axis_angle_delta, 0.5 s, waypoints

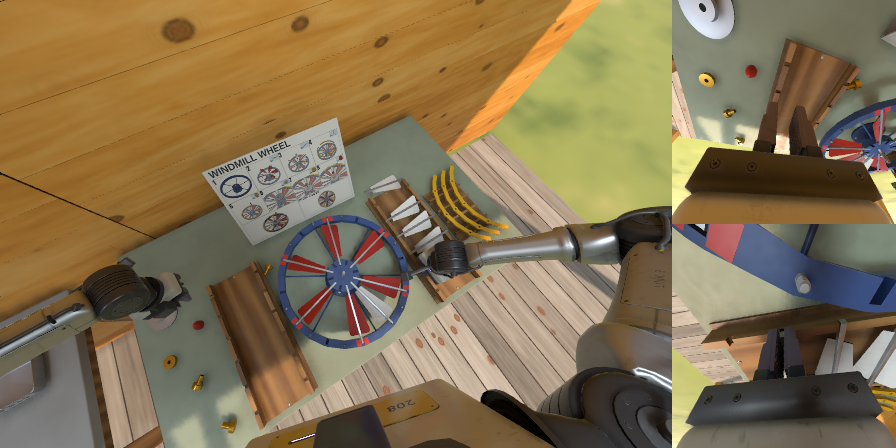R 270 -328 52, 0 0 -100, 96 28 0, 6. L 352 354 195, 0 -1 -100, 39 -92 0, 18. Base. Head -15 69. Camera 214 -14 801, 35 -9 -93, -26 -97 0

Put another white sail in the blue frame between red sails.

right position: 2.3 9.9 7.1; rotation: -0.20 -0.05 -0.98 6.8; gripper: 0.0
left position: 0.0 0.0 0.0
base: 0.0 0.0 0.0
